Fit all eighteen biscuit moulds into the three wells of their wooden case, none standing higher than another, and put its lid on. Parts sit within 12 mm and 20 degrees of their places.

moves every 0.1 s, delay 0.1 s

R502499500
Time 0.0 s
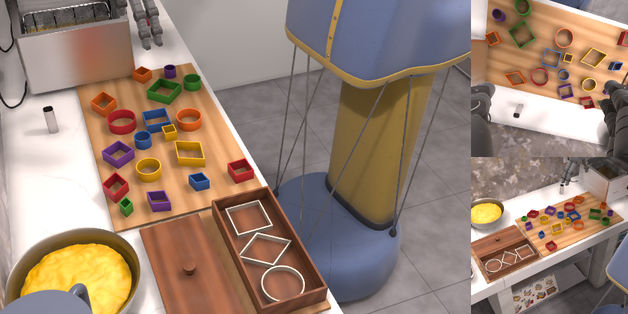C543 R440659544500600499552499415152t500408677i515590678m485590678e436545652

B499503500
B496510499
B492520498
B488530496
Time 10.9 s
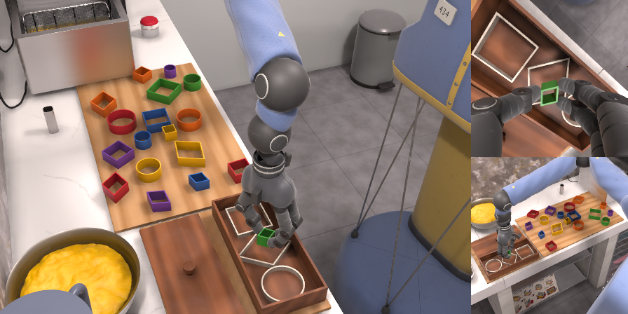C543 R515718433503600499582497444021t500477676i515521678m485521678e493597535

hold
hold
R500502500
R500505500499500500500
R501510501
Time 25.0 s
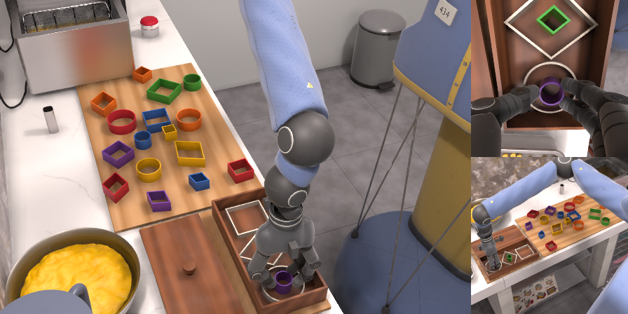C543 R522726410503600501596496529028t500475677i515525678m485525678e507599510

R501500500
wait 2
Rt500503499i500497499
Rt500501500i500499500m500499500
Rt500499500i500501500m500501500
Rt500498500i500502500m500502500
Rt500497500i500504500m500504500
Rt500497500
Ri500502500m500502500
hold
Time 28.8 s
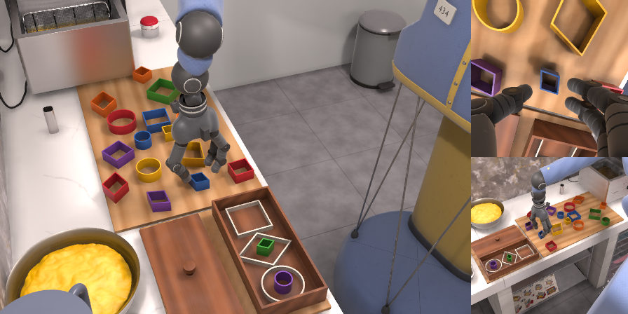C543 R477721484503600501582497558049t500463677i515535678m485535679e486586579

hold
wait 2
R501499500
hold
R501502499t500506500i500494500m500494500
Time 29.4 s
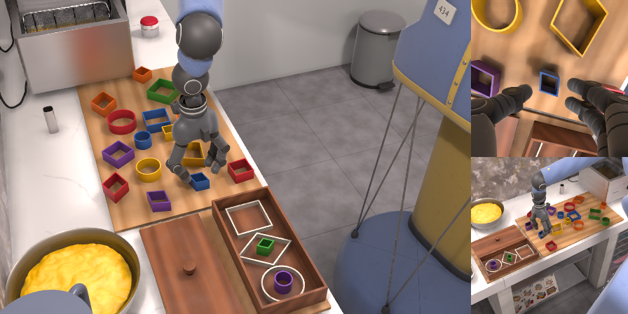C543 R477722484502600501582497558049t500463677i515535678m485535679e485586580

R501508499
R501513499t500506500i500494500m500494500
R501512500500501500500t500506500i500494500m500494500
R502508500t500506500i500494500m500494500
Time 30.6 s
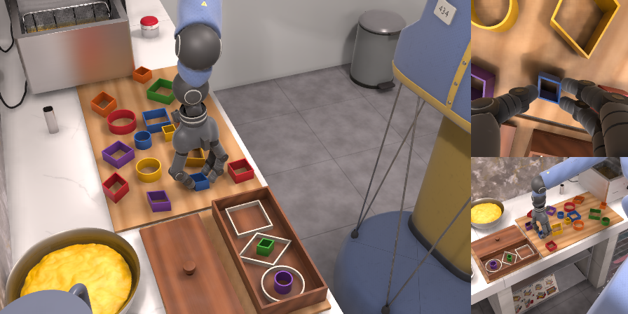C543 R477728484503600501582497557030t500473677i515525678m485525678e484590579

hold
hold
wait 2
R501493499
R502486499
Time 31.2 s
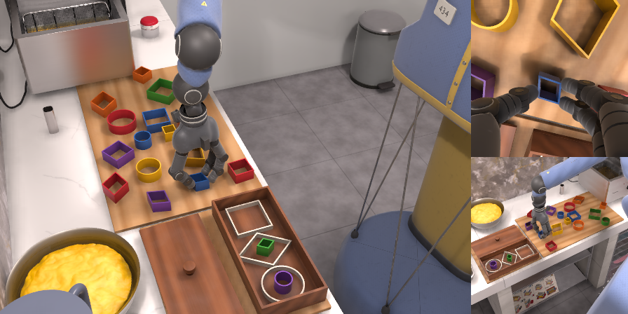C543 R477728484503600501582497557030t500473677i515525678m485525678e484590579

R504475497501497500500e505485497
R507468492501494499500e507480492
R516469477501490499500e508483479
R525478465501487498500e509488465
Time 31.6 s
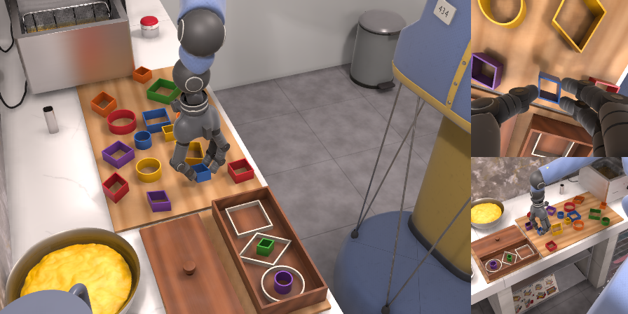C543 R480716479503600502577496564030t500473677i515525678m485525678e487582575

R531488457502485497500e510493454
R532494455501484497500e511496452
R533498455501484498500
R533499457500485498500
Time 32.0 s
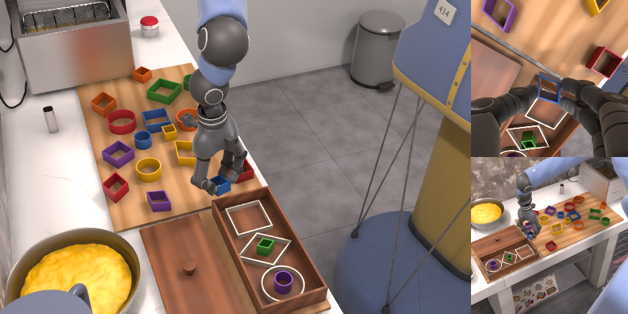C543 R493713461506600506560492579030t500473677i515525678m485525678e492579555

R533499456500485497500
R532499456500485497500
R531499456500485497500
R529501461500486497500e518503458
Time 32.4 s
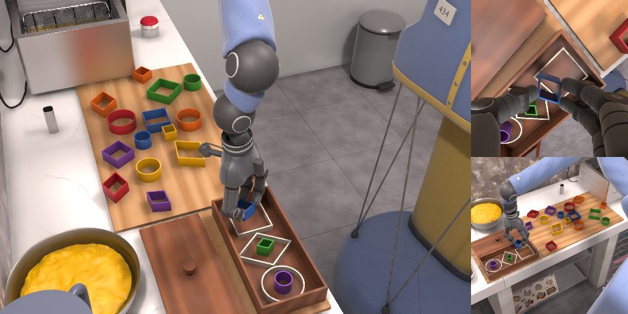C543 R506713442509599508541489591030t500473677i515525678m485525678e498580536

R525503468500489498500
R519505476499492499500
R511507486499495499500
R504508495
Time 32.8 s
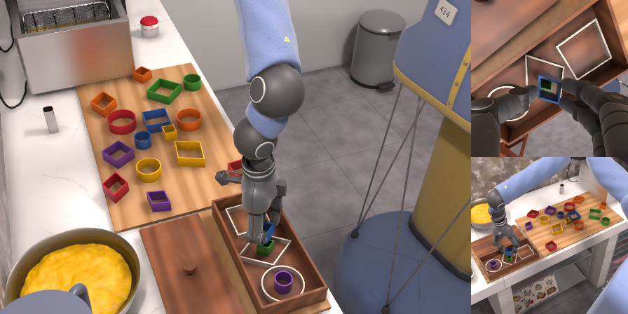C543 R514715432510599509529488595030t500473677i515525678m485525678e503581525

hold
R501500500499500500500
R501498500
hold
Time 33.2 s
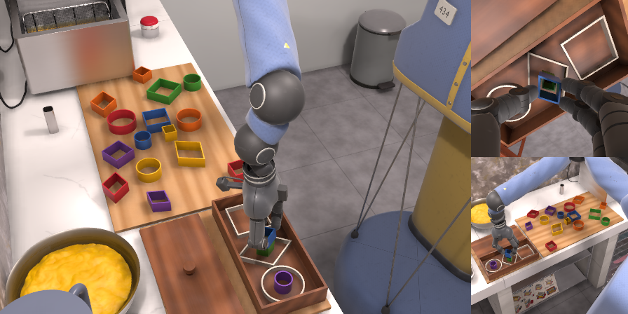C543 R514717431511599508528489595030t500473677i515525678m485525678e503583524

hold
R502500500
R502501500499500500500
R503502501
R503503501499500500500
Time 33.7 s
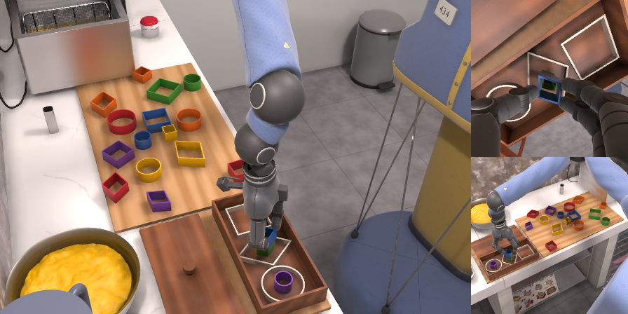C543 R514718431511599507528490595030t500473677i515525678m485525678e502583525

R505504501499499502500
R505504501498500505500
R505506500497500507500i500496499m500497500
R503508500497500508500
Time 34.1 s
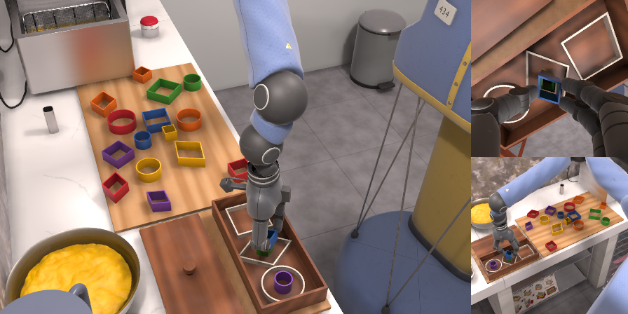C543 R515719432508600506528492596030t500473677i515525678m485525678e502583525

R502511500498500506500
R501511500
R501509500499500502500
R501506500
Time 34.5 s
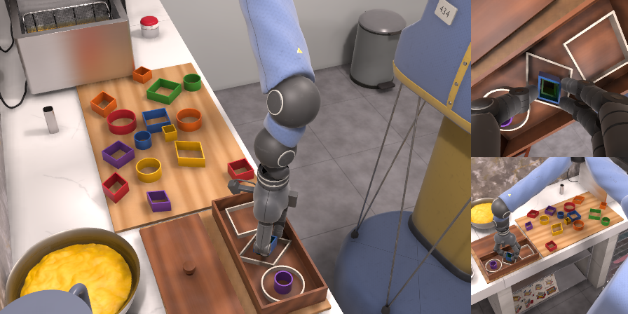C543 R516724432500600503529497596030t500473677i515525678m485525679e502585525

R502503500500500500500
hold
hold
Rt500504499i500497499m500498499
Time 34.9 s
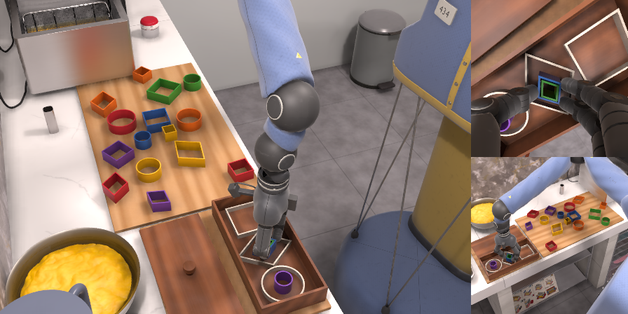C543 R516726432499600502529498596030t500473677i515525678m485525679e502586524

Rt500501500i500499500m500499500
Rt500499500i500501500m500501500
Rt500498500i500502500m500502500
Rt500497500i500504500m500504500
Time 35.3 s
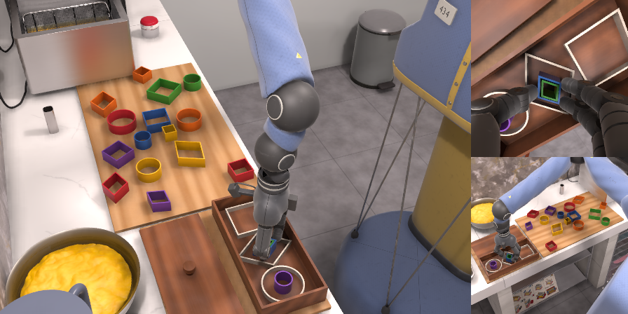C543 R516726432499600502529498596032t500472677i515526678m485526679e502586524

Ri500503500m500503500
Rt500499500
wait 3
R501494499t500493500i500507500m500507500
R500487500t500490500i500510500m500510500
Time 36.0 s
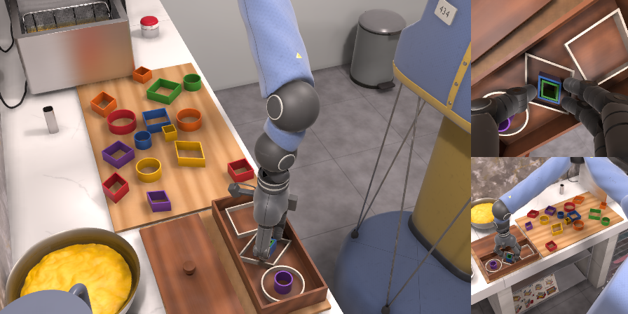C543 R516726432499600502529498596038t500469677i515529679m485529679e502586524

R497479505500502500500m500509499
R492476512500504500500e498486514
R480481524500508500500e492488525
R471490534500511500500
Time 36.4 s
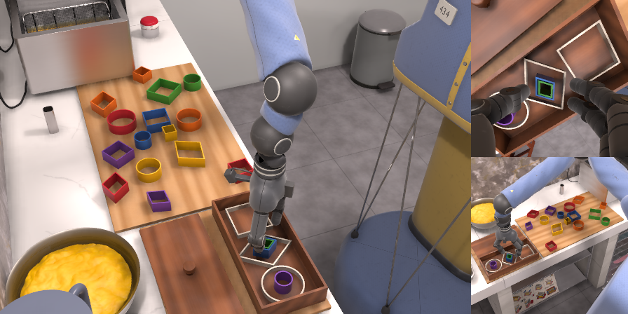C543 R513718435499600502533498595057t500460677i515539679m485539678e502581529

R466496540500513500500
R466498540500514500500
R467499539500514500500
R467499539501513500500e487503538
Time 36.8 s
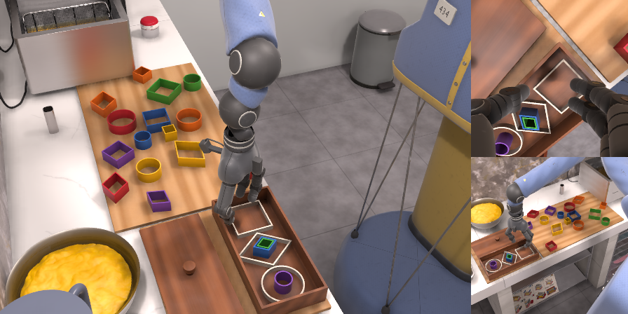C543 R498716452500600502550499586057t500460677i515539679m485539678e495580546

R467498540501513500500e489502537
R467498540501513500500e489504538
R467499540500514500500e490505539
R466499540500514500500e492505538
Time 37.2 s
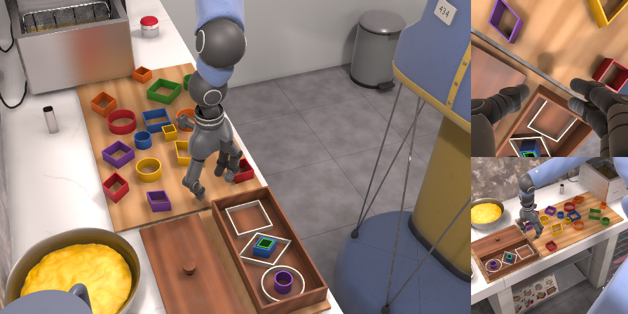C543 R484716469501600502566498575057t500460677i515539679m485539678e490580563

R466498540500513500500e493505537
R467498539501513500500
R467499540501513501500
R467500540500513501500e493516538
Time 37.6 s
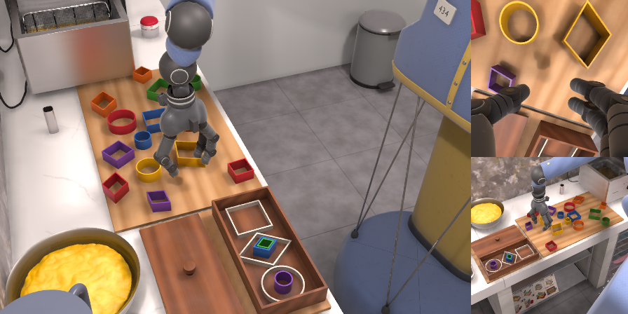C543 R469716487502600502580498560057t500460677i515539679m485539678e487582580

R467499540500514500500e492523541
R466499540500514500500
R466498539500513500500
R467499539501513500500
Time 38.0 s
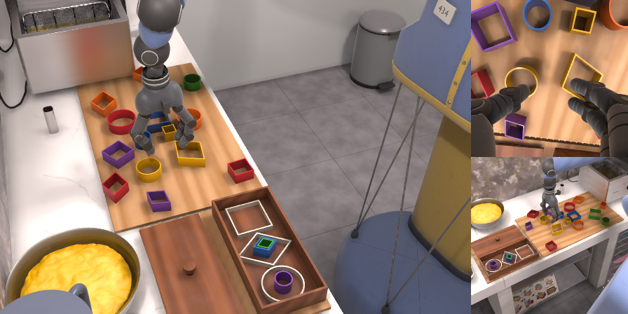C543 R454716504502600501590498543057t500460677i515539679m485539678e485588598

R469500537501513500500
R472503534501512501500e501506520
R477506527500510501500
R483508519500507501500
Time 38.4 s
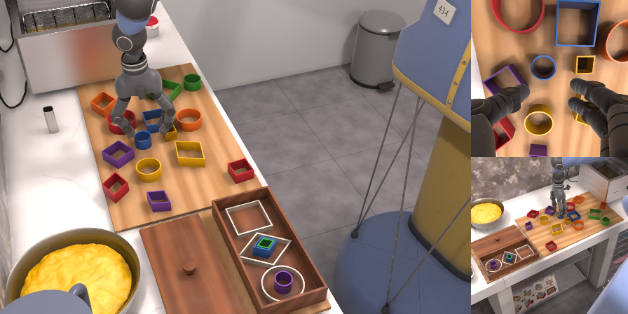C543 R440718520503600501597497526057t500460677i515539679m485539678e485591609

R492509511501505500500
R497507505501503500500
R500503501
hold
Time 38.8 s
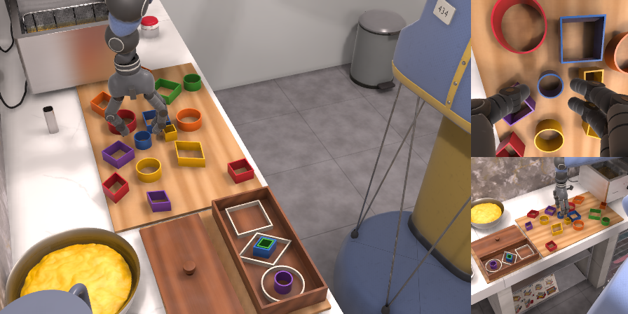C543 R436722524503600501598497520057t500460677i515539679m485539678e485594612

hold
R502505500t500505499i500495499m500496500
R502512499t500506499i500494499m500495500
R502514499t500505500
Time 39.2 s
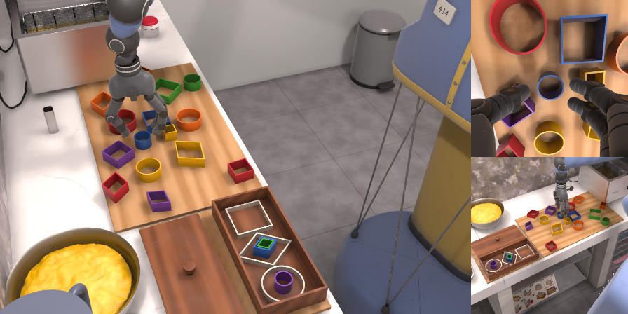C543 R437725524503600501598497520050t500463676i515535678m485537678e484596611

R502510500t500504500i500495500m500495500
R502505500t500504500i500496500m500495500
Rt500505500i500496500m500495500
Rt500505500i500496500m500495500
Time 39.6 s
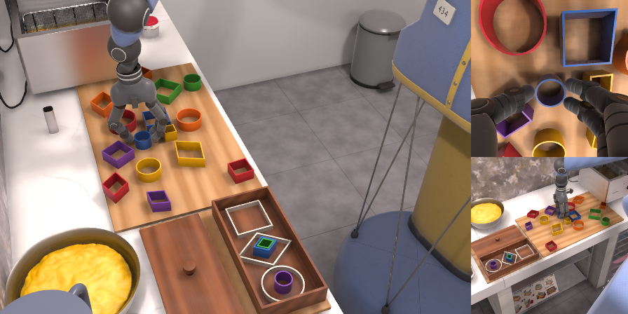C543 R437728524503600501598497520040t500468676i515531678m485531678e484598611

Rt500499500i500496500m500495500
Rt500501500i500499500m500499500
Rt500505498i500498499m500499499
Rt500506499i500499500
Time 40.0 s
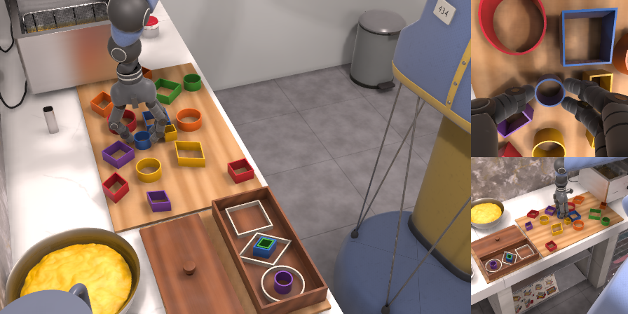C543 R437728524503600501598497520039t500468677i515529678m485529678e484598611

Ri500498500m500498500
R501497500
R501492500i500496499m500496499
R502486499
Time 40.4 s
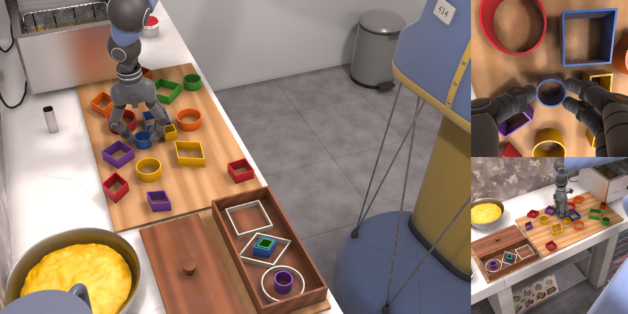C543 R437727524503600501598497520038t500470677i515530678m485530678e484597611

R505474495e503488500
R509466489499500500500e504483497
R519469476
R528479463500500499500
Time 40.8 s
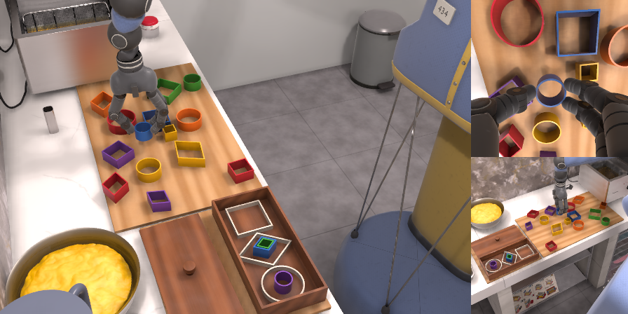C543 R439717521503600500598498520038t500470677i515530678m485530678e485592612

R534489455
R535495454499500499500e497500470
R535498455499499498500e497502470
R535498456499499498500e497503468
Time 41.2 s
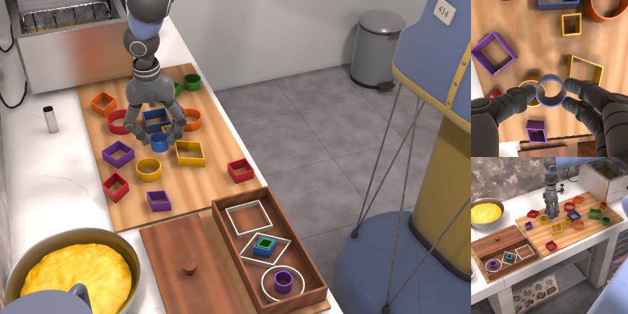C543 R455713500504600499598496520038t500470677i515530678m485530678e484589598

R535499454e498504467
R535499454498500499500e499505467
R536499454e500505465
R536498454499499499500
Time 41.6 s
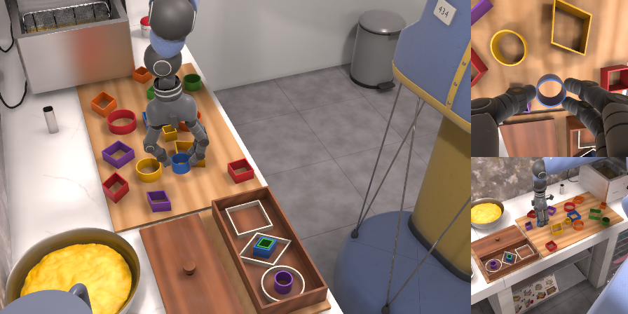C543 R467713483506600498598495521038t500470677i515530678m485530678e484590587

R535499455499499499500
R535499455
R535499455498500499500e504505463
R536499454
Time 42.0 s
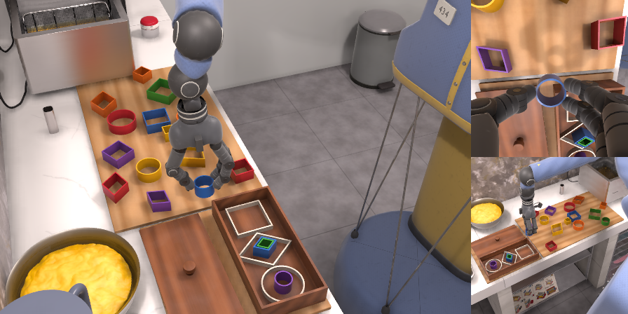C543 R482713464507600497597494522038t500470677i515530678m485530678e485591571

R535498455499499499500
R535498455499499499500
R535498454498500499500
R536499454498500499500e511507460
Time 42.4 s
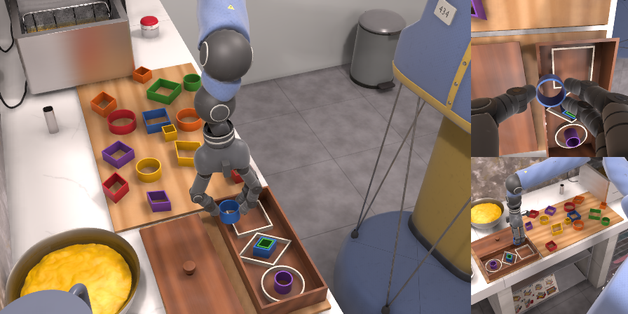C543 R498713441509599495597492522038t500470677i515530678m485530678e489594550

R535499455e513505460
R535499455499499499500e515507458
R534500456e515510460
R532501459498500499500e515510463
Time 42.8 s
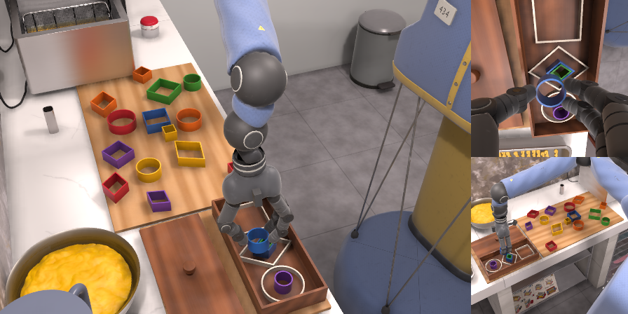C543 R511713425510599495597491523038t500470677i515530678m485530678e493595536

R527503466498500499500e513509470
R521505474
R513507485
R505508494
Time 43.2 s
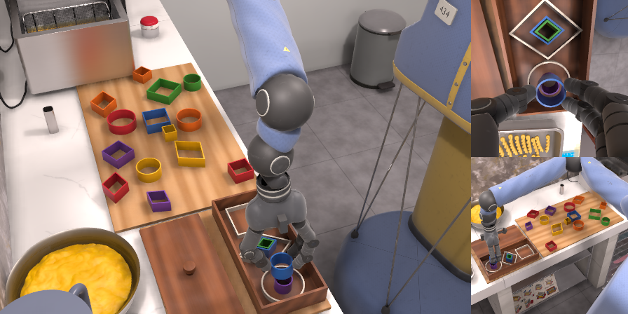C543 R521715411511599493597490523038t500470677i515530678m485530678e499598522

R502505499
hold
hold
hold
